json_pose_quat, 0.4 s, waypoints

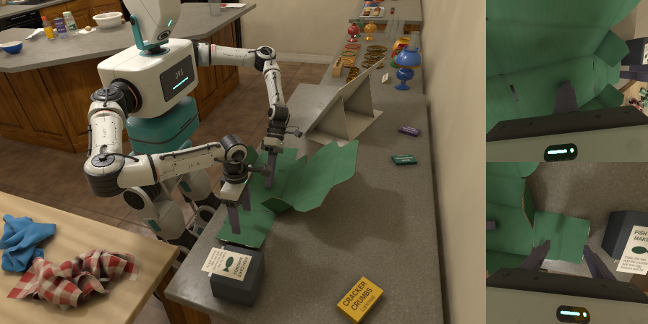R 460 -274 69, 0 4 -100, 3 -100 -4, 85. L 470 -39 16, 3 -60 -80, 1 -80 60, 0. Base. Camera 761 -895 781, -33 74 -59, 93 37 -7
{"right": {"position": [0.460, -0.274, 0.069], "rotation": [0.018, -1.000, -0.016, -0.001], "gripper": 0.085}, "left": {"position": [0.470, -0.039, 0.016], "rotation": [0.317, 0.948, 0.010, 0.011], "gripper": 0.000}, "base": [0.000, 0.000, 0.000]}

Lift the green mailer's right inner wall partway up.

{"right": {"position": [0.461, -0.293, 0.018], "rotation": [0.022, -1.000, -0.018, -0.001]}, "left": {"position": [0.466, -0.038, 0.001], "rotation": [0.308, 0.951, 0.010, 0.005]}}
